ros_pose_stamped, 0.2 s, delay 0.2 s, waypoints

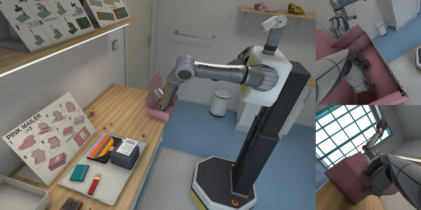R 634 -139 100, 31 62 -72, -13 78 61, 42, tips 14 22 134, 25 79 135, 6 80 135, -11 80 132. L 614 44 19, 0 0 -100, -1 100 0, 56, tips 13 -15 135, 25 -87 136, 6 -87 135, -11 -87 131. Base. Camera 378 1204 851, 20 -81 -55, -96 -28 7
right_pose: {position: {x: 0.6335, y: -0.1392, z: 0.1002}, orientation: {x: -0.011, y: 0.928, z: 0.331, w: 0.172}}
right_gripper: {position: 0.0415}
right_thumb: {thumb_x: 0.0138, thumb_y: 0.0217, thumb_z: 0.1343}
right_index: {index_x: 0.0247, index_y: 0.0793, index_z: 0.1352}
right_middle: {middle_x: 0.0062, middle_y: 0.0796, middle_z: 0.1353}
right_ring: {ring_x: -0.0113, ring_y: 0.0802, ring_z: 0.1317}
left_pose: {position: {x: 0.6137, y: 0.0443, z: 0.0187}, orientation: {x: -0.003, y: 1.000, z: 0.000, w: 0.002}}
left_gripper: {position: 0.0561}
left_thumb: {thumb_x: 0.0127, thumb_y: -0.0148, thumb_z: 0.1345}
left_index: {index_x: 0.0250, index_y: -0.0873, index_z: 0.1357}
left_middle: {middle_x: 0.0064, middle_y: -0.0868, middle_z: 0.1354}
left_ring: {ring_x: -0.0111, ring_y: -0.0870, ring_z: 0.1312}
base: {forward: 0.0000, left: 0.0000, turn_left: 0.000}

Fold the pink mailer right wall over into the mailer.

right_pose: {position: {x: 0.6479, y: -0.1101, z: 0.0809}, orientation: {x: -0.011, y: 0.941, z: 0.256, w: 0.219}}
right_gripper: {position: 0.0417}
right_thumb: {thumb_x: 0.0137, thumb_y: 0.0220, thumb_z: 0.1342}
right_index: {index_x: 0.0248, index_y: 0.0793, index_z: 0.1356}
right_middle: {middle_x: 0.0061, middle_y: 0.0798, middle_z: 0.1356}
right_ring: {ring_x: -0.0114, ring_y: 0.0800, ring_z: 0.1316}
left_pose: {position: {x: 0.6130, y: 0.0464, z: 0.0069}, orientation: {x: -0.003, y: 1.000, z: 0.000, w: 0.001}}
left_gripper: {position: 0.0415}
left_thumb: {thumb_x: 0.0136, thumb_y: -0.0194, thumb_z: 0.1350}
left_index: {index_x: 0.0249, index_y: -0.0875, index_z: 0.1360}
left_middle: {middle_x: 0.0065, middle_y: -0.0868, middle_z: 0.1366}
base: {forward: 0.0001, left: 0.0000, turn_left: 0.000}
